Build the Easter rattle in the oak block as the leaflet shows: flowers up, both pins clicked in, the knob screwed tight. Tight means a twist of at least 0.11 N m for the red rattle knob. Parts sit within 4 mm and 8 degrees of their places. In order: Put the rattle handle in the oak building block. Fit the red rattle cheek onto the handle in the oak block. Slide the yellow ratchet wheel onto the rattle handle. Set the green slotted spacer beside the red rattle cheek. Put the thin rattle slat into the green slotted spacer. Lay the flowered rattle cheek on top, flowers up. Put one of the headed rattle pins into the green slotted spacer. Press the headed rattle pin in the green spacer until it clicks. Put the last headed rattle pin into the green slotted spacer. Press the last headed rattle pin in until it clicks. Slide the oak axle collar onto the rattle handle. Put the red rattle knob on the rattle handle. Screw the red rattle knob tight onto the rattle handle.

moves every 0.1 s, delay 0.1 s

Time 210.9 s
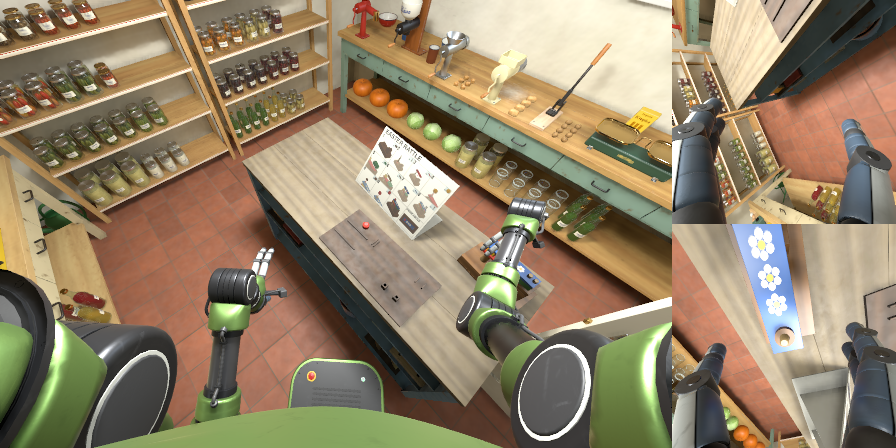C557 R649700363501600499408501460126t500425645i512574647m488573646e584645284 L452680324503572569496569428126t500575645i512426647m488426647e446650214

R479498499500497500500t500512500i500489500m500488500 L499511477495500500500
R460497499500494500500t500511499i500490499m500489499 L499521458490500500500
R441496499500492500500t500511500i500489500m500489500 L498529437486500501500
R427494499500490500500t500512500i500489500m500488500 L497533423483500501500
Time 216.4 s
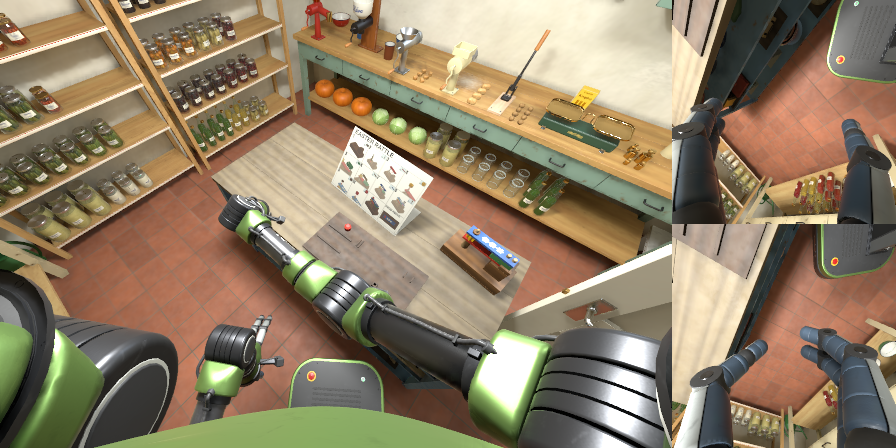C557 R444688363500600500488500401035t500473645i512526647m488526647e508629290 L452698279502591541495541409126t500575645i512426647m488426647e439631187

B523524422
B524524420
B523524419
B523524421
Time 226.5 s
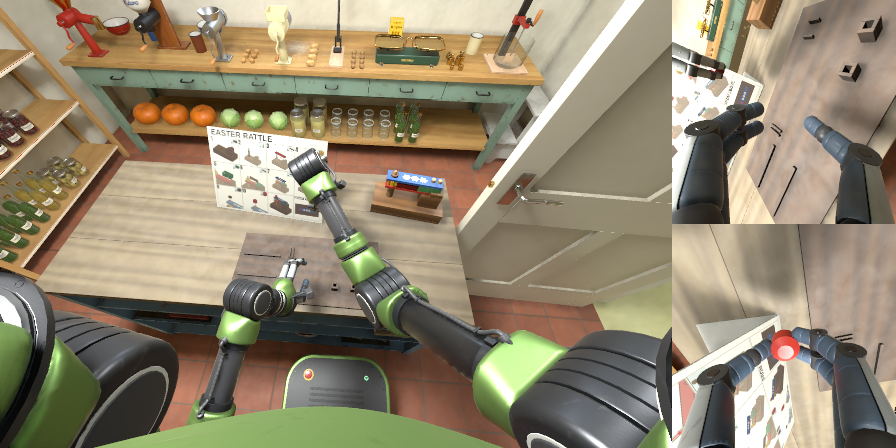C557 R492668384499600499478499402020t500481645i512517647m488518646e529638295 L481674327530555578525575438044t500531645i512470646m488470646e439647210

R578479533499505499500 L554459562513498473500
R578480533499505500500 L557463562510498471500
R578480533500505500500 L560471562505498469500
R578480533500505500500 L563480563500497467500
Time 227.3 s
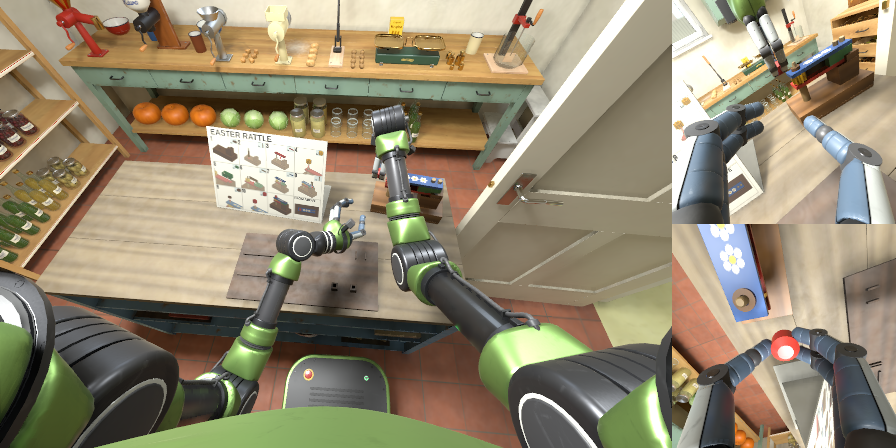C557 R542655406498600497467497406020t500481645i512517647m488518646e548631310 L519659369547521586573545449044t500531645i512470646m488470646e448657248

R535499514 L554545555475490474500
R518501507 L547548551476490479500
R507502502 L539542546482493486500
L529534540489496492500
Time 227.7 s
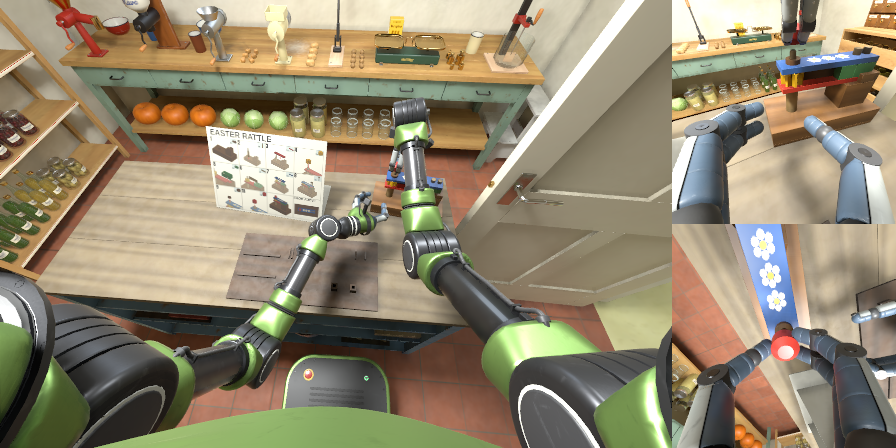C557 R553655411499600497465497407020t500481645i512517647m488518646e553627314 L536674387545530584587508451044t500531645i512470646m488470646e457655268

L520522531
L512514521498499499500
L506507511
hold
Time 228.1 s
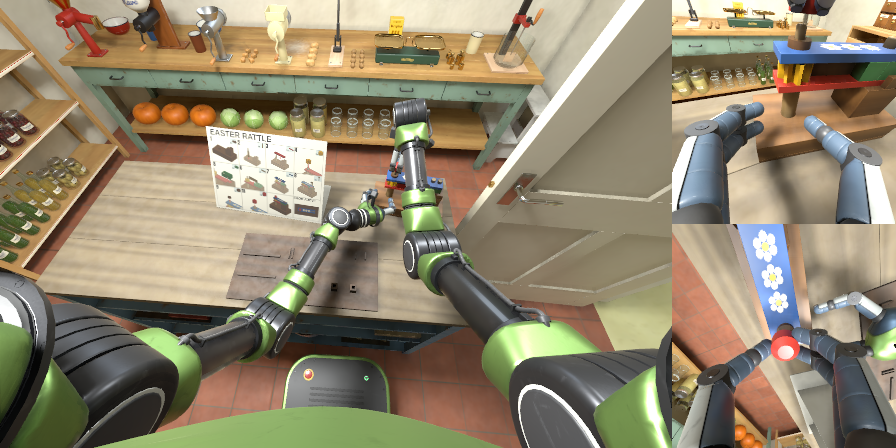C557 R554655411499600497465497407020t500481645i512517647m488518646e554627314 L543681397544534583588500453044t500531645i512470646m488470646e464651281

hold
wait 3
L499499499
R498499499 L498499499
hold
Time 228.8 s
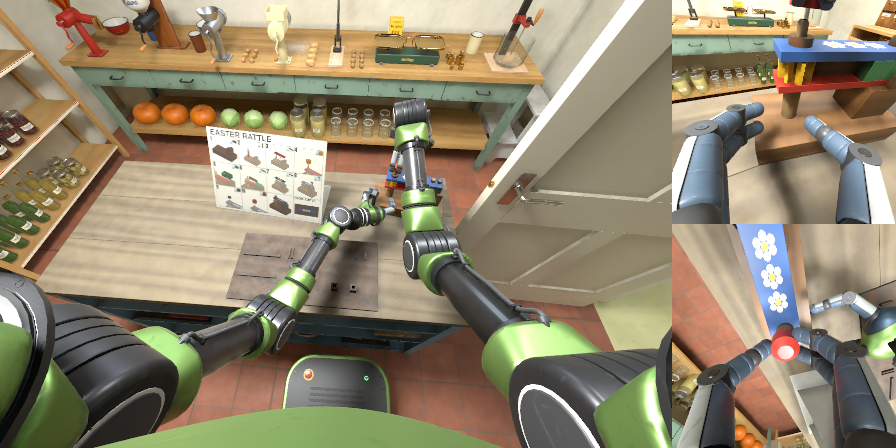C557 R554655411499600497465497407020t500481645i512517647m488518646e554627314 L544682398544534583588501453044t500531645i512470646m488470646e465650283

hold
hold
hold
R500501498 L502501504
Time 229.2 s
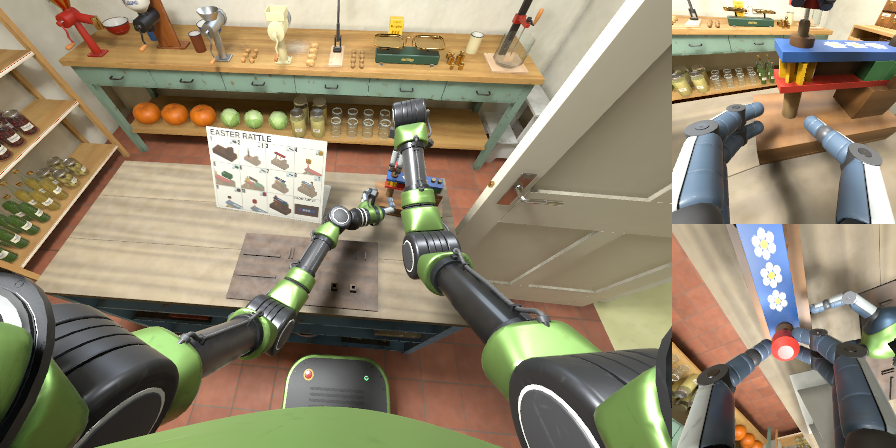C557 R553655411499600497465497407020t500481645i512517647m488518646e553627314 L543682398544534583588501453044t500531645i512470646m488470646e465650283

R499503498 L505502508
R499505498499500500500 L510505514
R499505498 L514507517
L517508519
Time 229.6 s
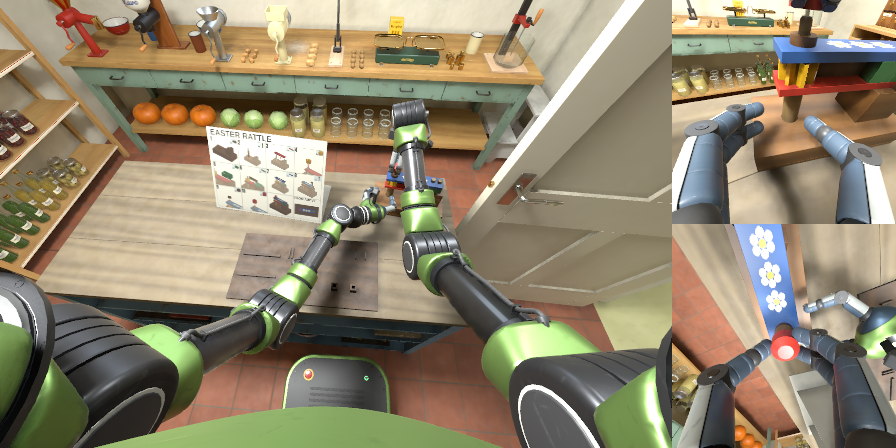C557 R553657411499600497465497407020t500481645i512517647m488518646e553627314 L545683401544534583588501453044t500531645i512470646m488470646e466649286

L518508519
L516507517
L512506514
L507504508
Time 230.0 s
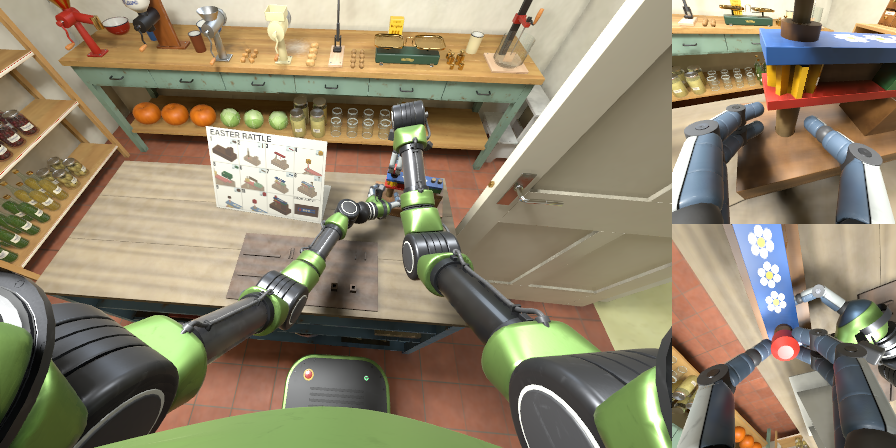C557 R553657411499600496465496407020t500481645i512517647m488518646e553627314 L551686408544534583588501453044t500531645i512470646m488470646e471643294

hold
hold
hold
L499498499
hold
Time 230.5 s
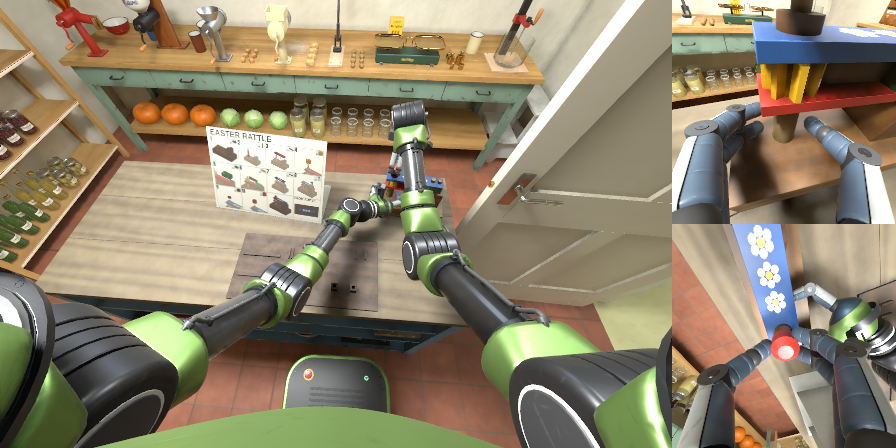C557 R553657411499600496465496407020t500481645i512517647m488518646e553627314 L552687409544534583588501453044t500531645i512470646m488470646e474640298

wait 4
L499498498
hold
hold
hold
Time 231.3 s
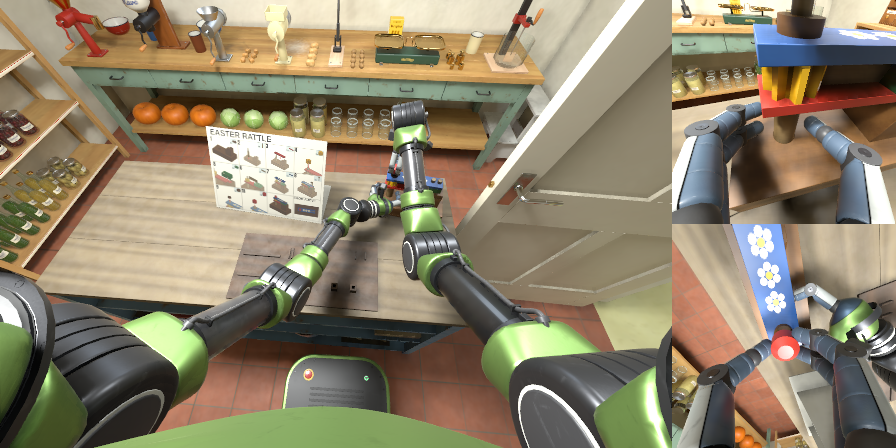C557 R553657411499600496465496407020t500481645i512517647m488518646e553627314 L552687409544534583588501453044t500531645i512470646m488470646e473641298

hold
R499500499
R500501499
R500502499
R500503499
Rt500508498i500490496
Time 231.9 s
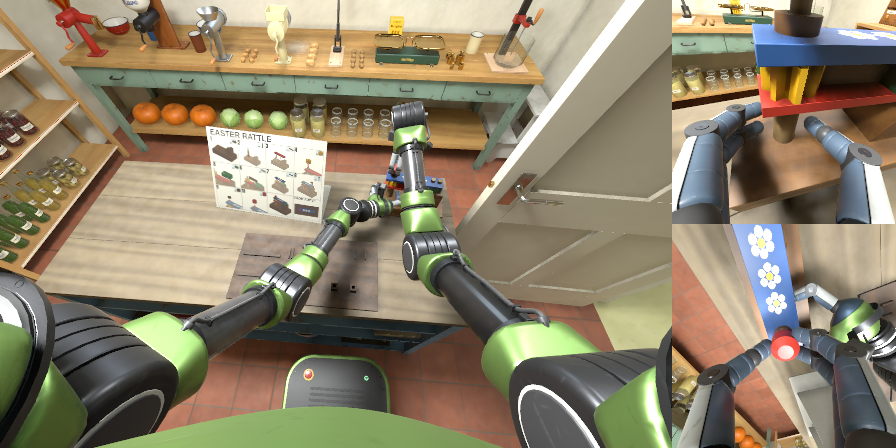C557 R553658411499600496465496407019t500481645i512517647m488518646e553627314 L552687409544534583588501453044t500531645i512470646m488470646e473641298

R499502499
R499502498
hold
R500499499
R500499499
hold
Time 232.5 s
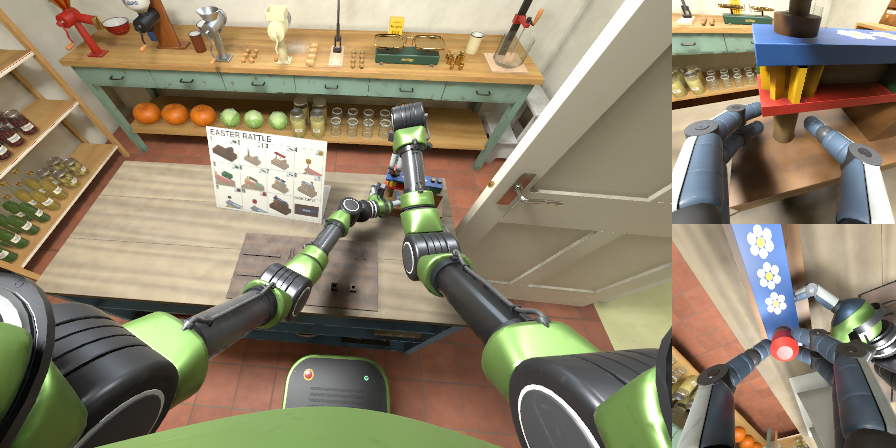C557 R553658411499600497465496407019t500480645i512516646m488517646e553627314 L552687409544534583588501453044t500531645i512470646m488470646e473641298

hold
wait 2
Lt500494500i500506500m500506500
Lt500488500i500512500m500512500
hold
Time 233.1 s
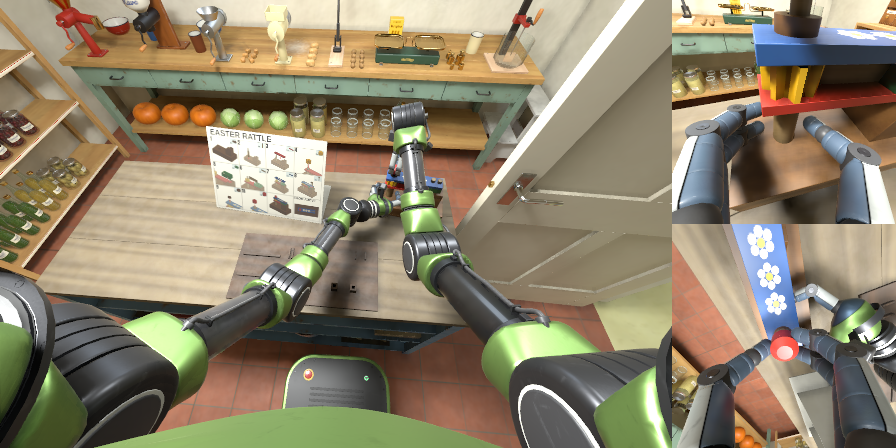C557 R553658411499600497465496407019t500480645i512516646m488517646e553627314 L552687409544534583588501453039t500528645i512473646m488473646e473641298

Lt500495499i500504499m500504499
Lt500487495i500510497m500510497
Lt500481492i500514495m500514495
Lt500483493i500513496m500512496
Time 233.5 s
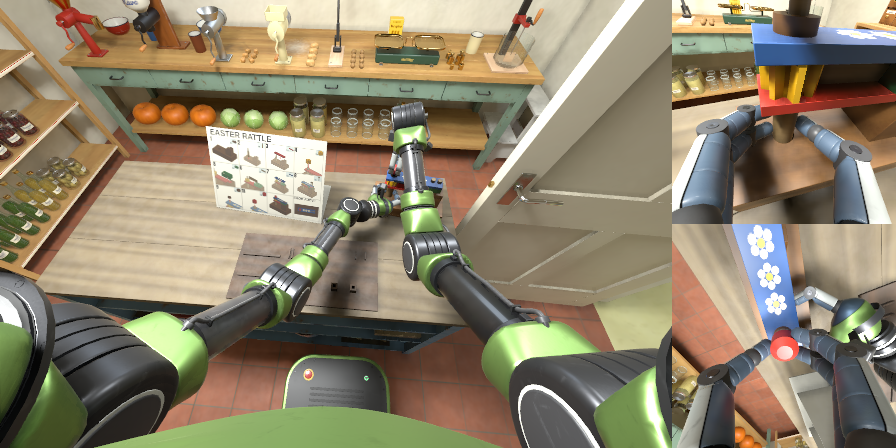C557 R553658411499600496465496407019t500480645i512516646m488517646e553627314 L552687409544534583588501453021t500520644i512481646m488482645e473641298

Lt500483493m500512496
Li500512496m500511496
Rt500510497i500491497
Lt500484493
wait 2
R499499498501503500500
R499499498503507499500
R499500498504521499500
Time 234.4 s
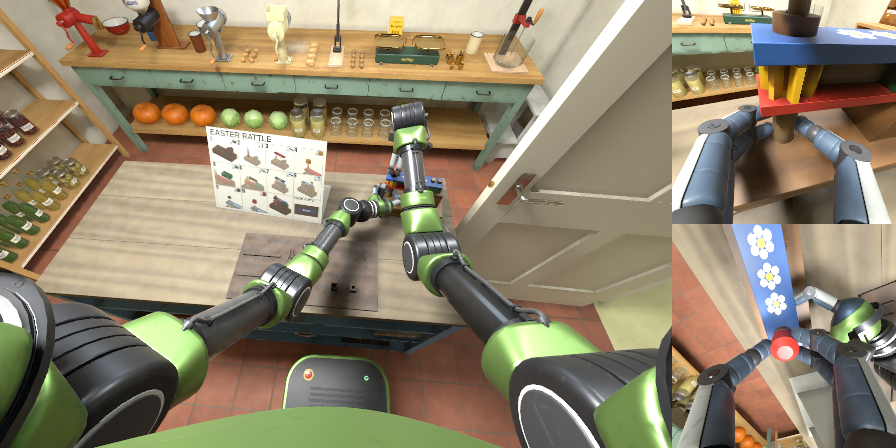C557 R553658411499600497464496407019t500480645i512516646m488517646e553627314 L552687409544534583588501453020t500519644i512482646m488482645e473641298

R500500498503538499500
R500500499501552499500t500508497i500492497m500495499
R500500499500559499500
R500500499500562499500
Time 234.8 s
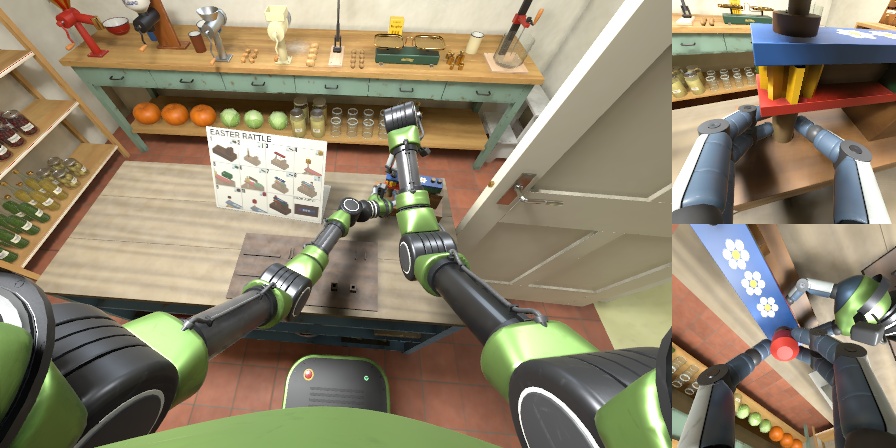C557 R553658411499600500435499424019t500480645i512516646m488517646e551626315 L552687409544534583588501453020t500519644i512482646m488482645e473641298

R501499498500563499500 Lt500483494i500513495m500512496
R500499498500563499500
R500499498500562499500
R500499498500549499500
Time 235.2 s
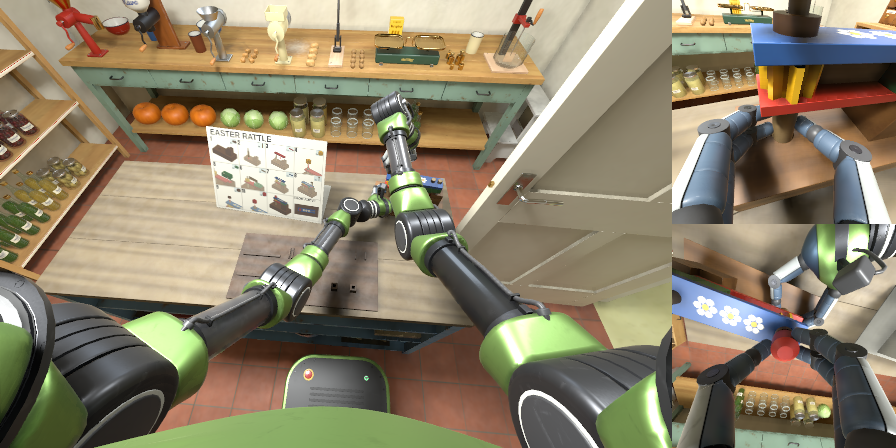C557 R553658410499600500401499485019t500480645i512517646m488518646e548615323 L552687409544534583588501453020t500519644i512482646m488482645e474641298

hold
R501499498499512499500 Lt500484494
hold
hold
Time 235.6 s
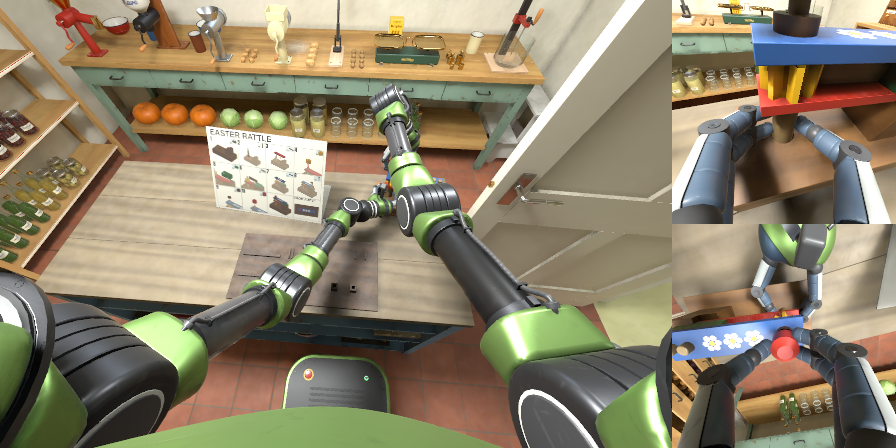C557 R553658410499600501404499527020t500480645i512517646m488518646e548605328 L552687409544534583588501453020t500519644i512482646m488482645e473641298

hold
R500499498
Rt500505499i500495499m500496499
R500499498500497500500t500501500i500499500m500499500
R500499498500488500500t500499500i500501500m500501500
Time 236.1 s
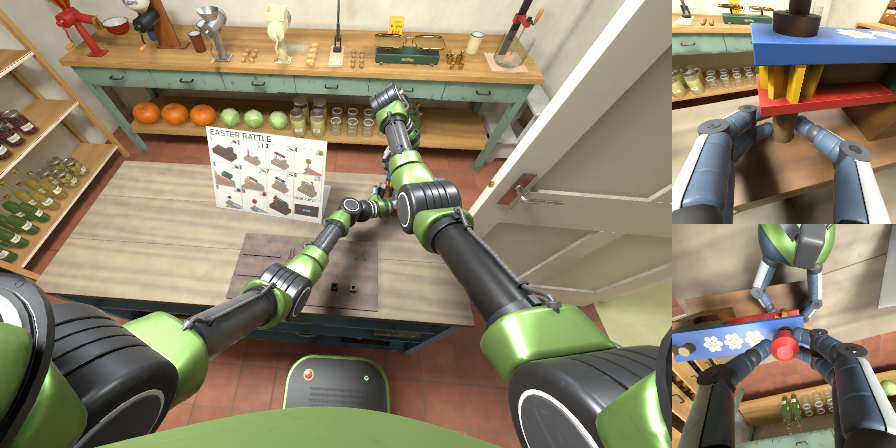C557 R553658410500600500404500527020t500480645i512517646m488518646e548604329 L552687409544534583588501453020t500519644i512482646m488482645e473641298

R499499499501469500500t500498500i500502500m500503500
R499500499501450500500 Lt500485494i500512495m500511496
R499500499501438500500
R500499498501432499500t500499500
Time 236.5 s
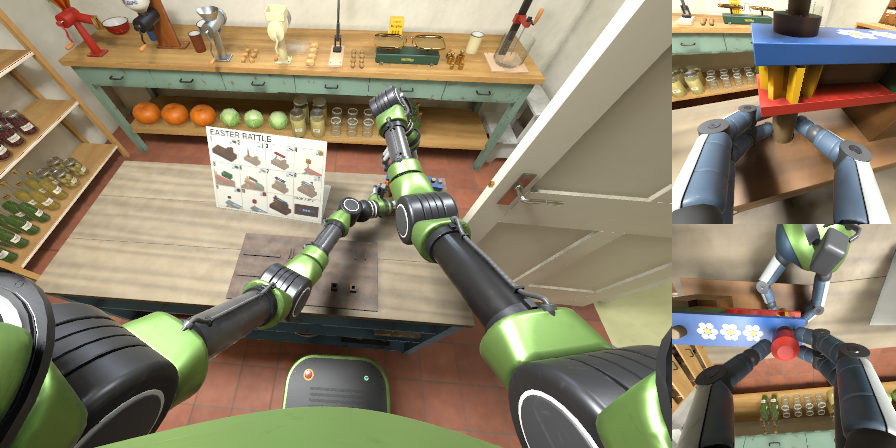C557 R553658410499600500400499500025t500478645i512519647m488520646e548611325 L552687409544534583588501453020t500519644i512482646m488482645e473641298

R500498499501431499500
R500498499501430499500
R499498500501431499500t500501500i500501500m500501500
R500499500502437499500i500502500
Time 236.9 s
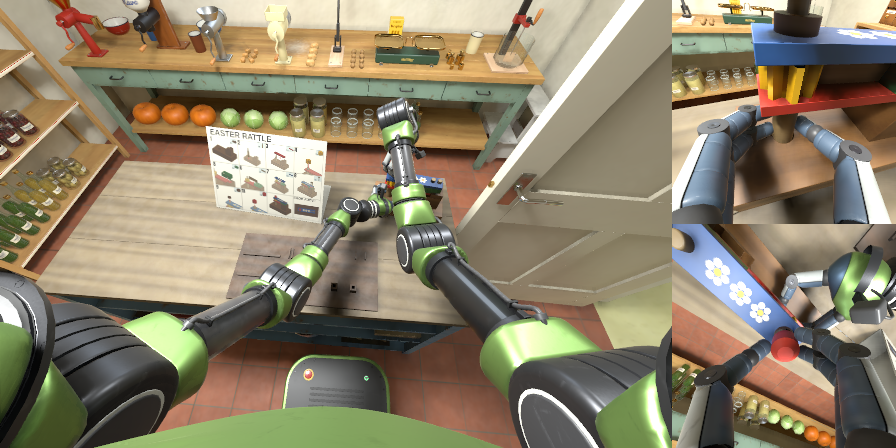C557 R553658411499600499428499430026t500477645i512520647m488521646e550625316 L552687409544534583588501453020t500519644i512482645m488482645e473641298

R500499500502457500500
R500499499
Rt500499500i500501500
R499499499500498500500
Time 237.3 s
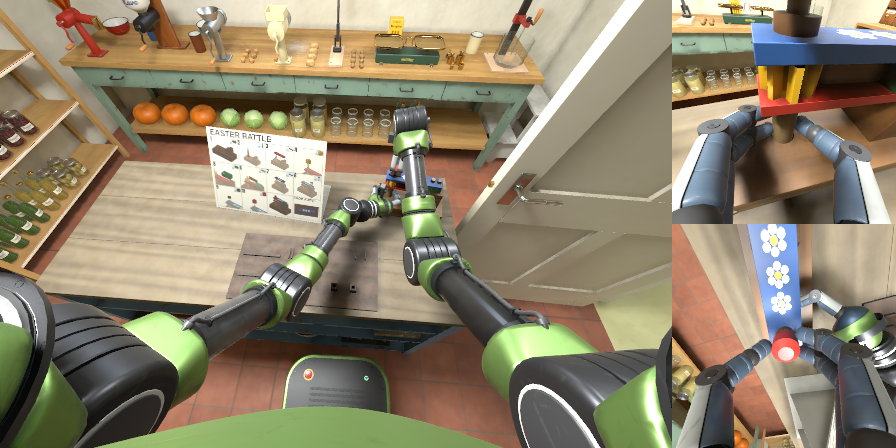C557 R553658411500600500476500403026t500478645i512521647m488522646e554630312 L552687409544534583588501453020t500519644i512482645m488482645e473641298

R499499499
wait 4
R499499498
R498499498
hold
hold
Rt500499500m500501500
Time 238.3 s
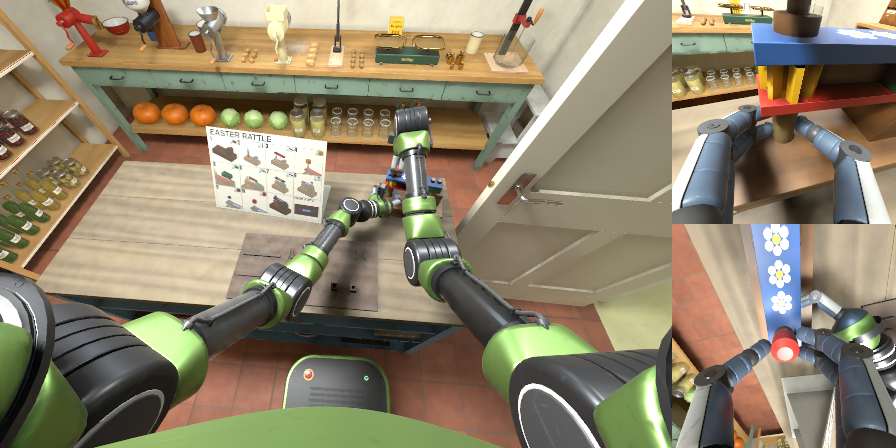C557 R553658411500600500478500402028t500477645i512522647m488522646e554630311 L552687409544534583588501453020t500519644i512482645m488482645e473641298

hold
hold
Lt500480492i500516494m500515494
Lt500478490i500518492m500517493
Lt500477490i500520492m500519493
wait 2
R499499499t500504500i500495500m500495500
R498499500500501500500
R498499500500504500500t500504500i500495500
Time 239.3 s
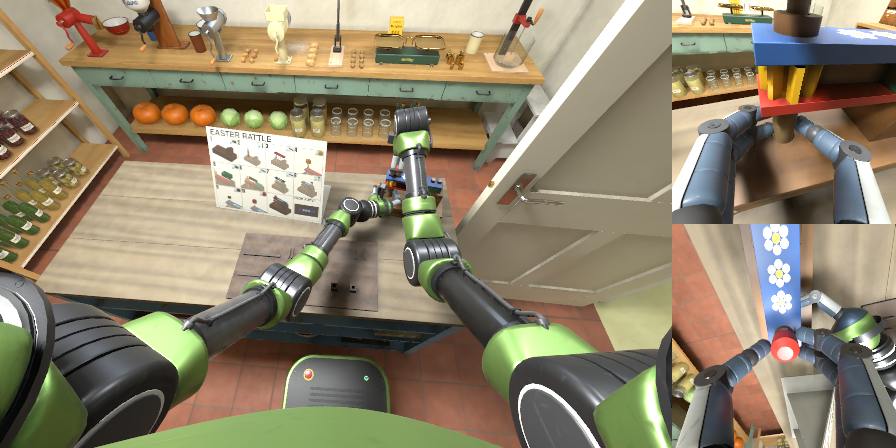C557 R553658411500600500478500402025t500478645i512520647m488521647e554630311 L552687409544534583588501453019t500519644i512482645m488483645e473641298

R499499500500510500500t500499500i500495500m500499500
R499499499500528500500t500502499i500498499m500498499
R500499498500546500500t500506498i500495498m500495498
R499499498500560500500t500509497i500495498m500494498 Lt500478491i500519492m500517493
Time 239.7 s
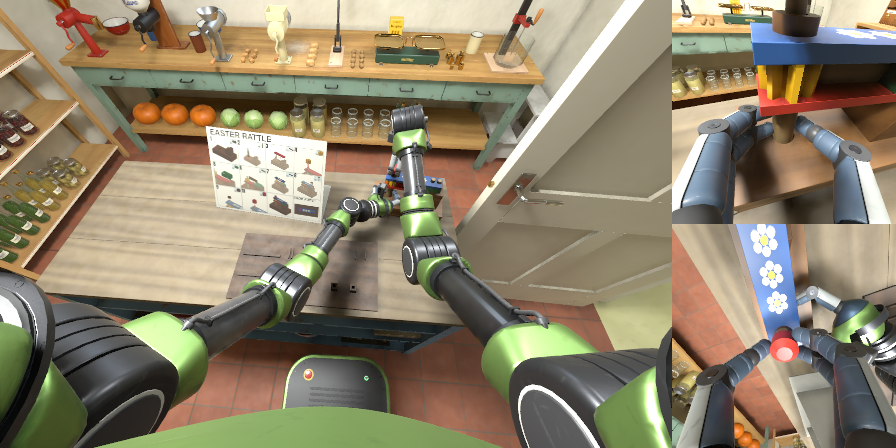C557 R553658411499600500461499408022t500479645i512517647m488519646e553629312 L552687409544534583588500453019t500519644i512482646m488483645e473641298

R500499499500567499500t500510497i500495498m500493498
R500499499500569499500t500509497
R500499499500570498500i500494498
R500499498500570498500
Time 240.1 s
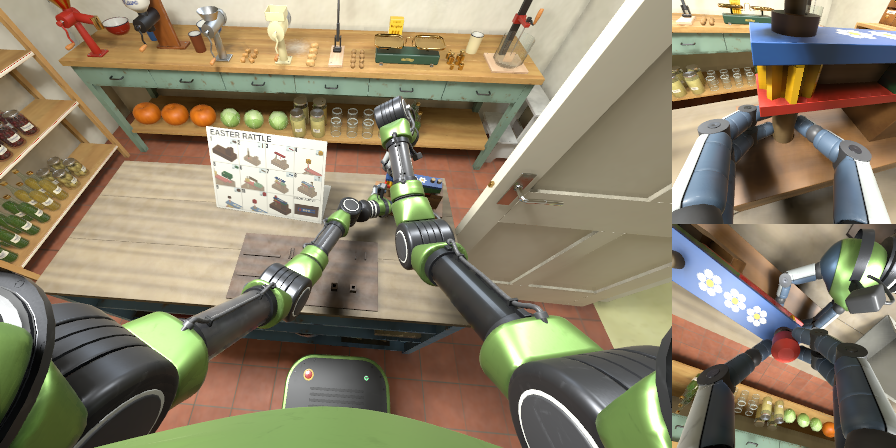C557 R553659411498600500409498458020t500481644i512517646m488519646e549622318 L552687409544534583588500453019t500519644i512482646m488483645e473641298

R500498497500566498500
R501498497500548499500
R501498497499527499500
R501498497
